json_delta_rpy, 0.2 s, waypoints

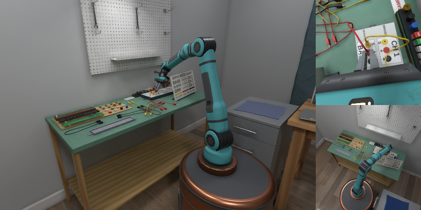R 745 -97 825, 0 57 -82, 100 1 1, 10. Base. Camera -418 1000 1252, 68 -65 -34, -70 -72 -2

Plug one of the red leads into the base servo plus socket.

{"arm": {"position": {"x": 0.0, "y": 0.0, "z": -4.0}, "rotation": {"roll": -0.4, "pitch": 0.3, "yaw": 0.5}, "grip": 0.00}, "base": {"forward": 0.1, "left": 0.0, "turn_left": 0.0}}
